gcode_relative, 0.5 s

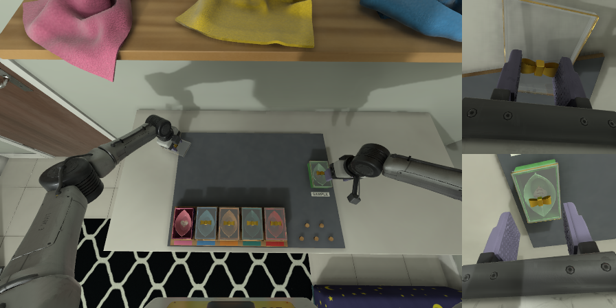R 386 -394 166, 0 0 -100, 1 100 0, 54. L 574 268 31, 0 -10 -99, 92 -38 3, 40. Base. Head 0 69. Camera 216 0 822, 36 0 -93, 0 -100 0

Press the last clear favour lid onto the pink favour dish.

T2 G91 G1 X-9.4 Y-2.1 Z11.5 A0.6 B-0.2 C-3.4 S36.6
